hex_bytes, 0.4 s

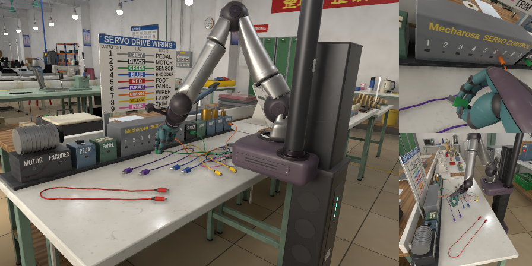R -146 342 1051, -21 98 -5, -27 -1 96, 11, tips 15 34 123, 24 59 125, 7 60 124, -10 43 56, -22 42 51. Base. Camera 403, 1 25 97, 100 -4 0

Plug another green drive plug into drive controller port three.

82C8C17966D17E1DB2FFF81786B7BF7F17CA7E67FB7C27DB800800800800800800800800800
